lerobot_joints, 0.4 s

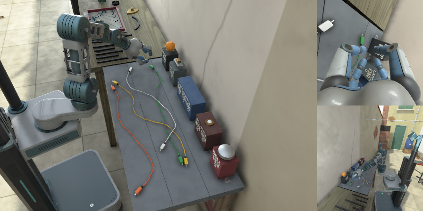R joints 20 -61 4 129 24 8 63, 630 124 115, 70 7 -71, 61 -58 54, 36, tips 0 -28 158, 27 0 158, 0 27 158, -28 0 158. Torso joints 515. Camera 48 -985 990, 36 60 -71, 86 -52 0
{"j1.pos": 19.8, "j2.pos": -61.1, "j3.pos": 3.6, "j4.pos": 129.3, "j5.pos": 24.3, "j6.pos": 7.9, "j7.pos": 62.9, "grip.pos": 22, "thumb_x.pos": 0.0, "thumb_y.pos": -27.6, "thumb_z.pos": 157.7, "index_x.pos": 27.5, "index_y.pos": 0.0, "index_z.pos": 157.7, "middle_x.pos": 0.0, "middle_y.pos": 27.4, "middle_z.pos": 157.7, "ring_x.pos": -27.7, "ring_y.pos": 0.0, "ring_z.pos": 157.8, "t1.pos": 514.6}

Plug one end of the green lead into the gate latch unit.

{"j1.pos": 17.3, "j2.pos": -59.0, "j3.pos": 6.3, "j4.pos": 127.3, "j5.pos": 27.0, "j6.pos": 9.0, "j7.pos": 72.1, "grip.pos": 22, "thumb_x.pos": 0.0, "thumb_y.pos": -27.6, "thumb_z.pos": 157.8, "index_x.pos": 27.6, "index_y.pos": 0.0, "index_z.pos": 158.3, "middle_x.pos": 0.0, "middle_y.pos": 27.6, "middle_z.pos": 158.3, "ring_x.pos": -27.6, "ring_y.pos": 0.0, "ring_z.pos": 157.8, "t1.pos": 514.7}
